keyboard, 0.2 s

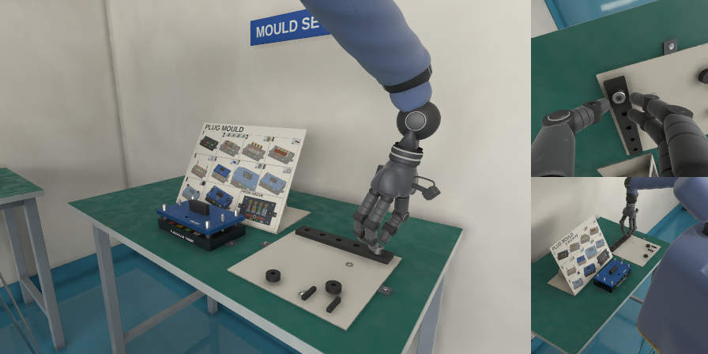R 248 304 626, -18 98 9, -84 -11 -52, 31, tips 0 -28 177, 15 26 179, -15 26 179. Base. Camera 1136, 0 26 97, 100 1 0

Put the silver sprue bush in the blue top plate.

> f8 w1
